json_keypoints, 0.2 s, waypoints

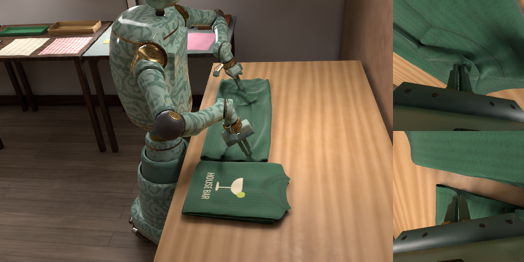R 421 -274 38, 38 1 -92, -87 -35 -36, 5. L 356 221 54, 38 -1 -93, -46 87 -20, 4. Base. Camera 523 -1519 993, -19 81 -56, 98 17 -10
{"right": {"points": [374.7, -274.8, 149.2, 431.5, -269.8, 42.9, 410.0, -278.4, 33.9]}, "left": {"points": [310.7, 222.0, 164.8, 350.3, 231.3, 51.3, 361.4, 210.3, 56.0]}, "base": [0.0, 0.0, 0.000]}

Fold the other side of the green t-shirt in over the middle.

{"right": {"points": [370.8, -275.6, 147.4, 427.2, -269.9, 40.8, 404.2, -279.6, 31.4]}, "left": {"points": [310.7, 222.0, 164.8, 349.8, 232.2, 51.1, 361.9, 209.4, 56.2]}, "base": [0.2, 0.0, 0.000]}
